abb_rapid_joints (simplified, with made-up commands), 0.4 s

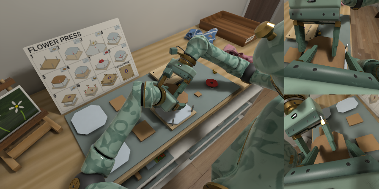R joints 65 35 -40 111 -116 94 -52, 501 -55 103, -3 77 -64, 99 -6 -12, 90. L joints 72 27 -58 119 -127 79 -40, 458 -50 98, 5 -77 -64, -99 5 -14, 90. Torso joints 184. Base. Camera 173 319 595, 55 -41 -73, -63 -78 -3
T_ROB_R: MoveAbsJ [64.8,34.9,-39.7,110.8,-115.6,94.2,-52.5], v10, fine, tool0;
T_ROB_R: g_MoveTo 89.6;
T_ROB_L: MoveAbsJ [72.3,27.0,-57.5,119.2,-127.0,78.7,-40.2], v10, fine, tool0;
T_ROB_L: g_MoveTo 89.9;
Set_torso [183.9];
Set_base [0.0,0.0,0.0];

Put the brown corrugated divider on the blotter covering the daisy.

T_ROB_R: MoveAbsJ [61.7,36.5,-39.0,116.8,-115.9,93.6,-49.1], v80, fine, tool0;
T_ROB_R: g_MoveTo 88.7;
T_ROB_L: MoveAbsJ [71.0,27.8,-58.2,124.7,-130.3,79.2,-35.7], v80, fine, tool0;
T_ROB_L: g_MoveTo 89.0;
Set_base [-0.2,-0.1,0.0];
